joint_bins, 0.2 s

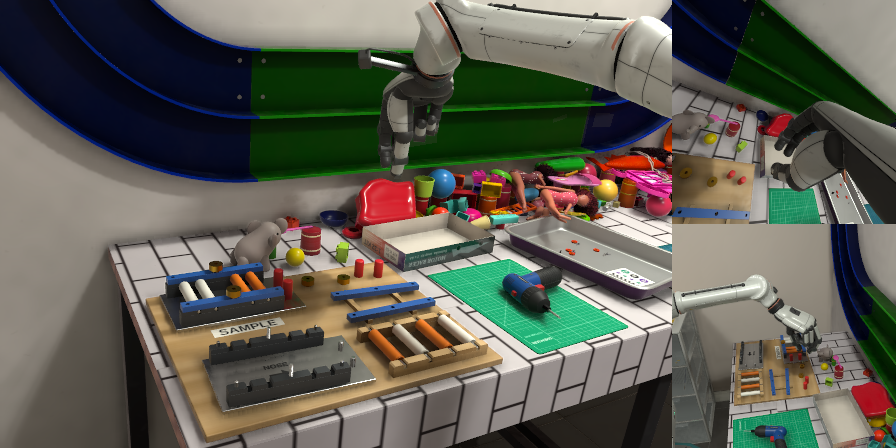R joints 0 18 71 -42 65 21, 762 -62 237, 8 -4 -100, 85 -52 9, 22, tips 21 45 177, 33 89 178, 9 89 178, -14 57 94, -30 56 85. Torso joints 276. Camera -23 685 539, 73 -58 -37, -60 -80 7

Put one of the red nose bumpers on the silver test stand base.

128 128 128 128 127 128 43 128 128 128 128 128 128 128 128 128 128 128 128 128 128 128 115
